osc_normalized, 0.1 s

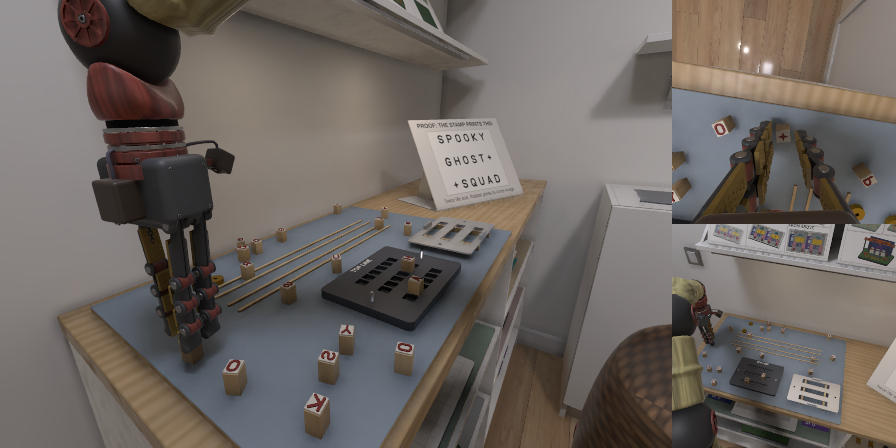R 407 534 59, 0 0 -100, 82 57 0, 28. Camera 68 533 261, 83 -47 -31, -50 -86 -3

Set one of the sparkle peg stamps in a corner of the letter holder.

[-0.005, 0.000, -0.021, 0.000, 0.000, 0.000, 0.58]
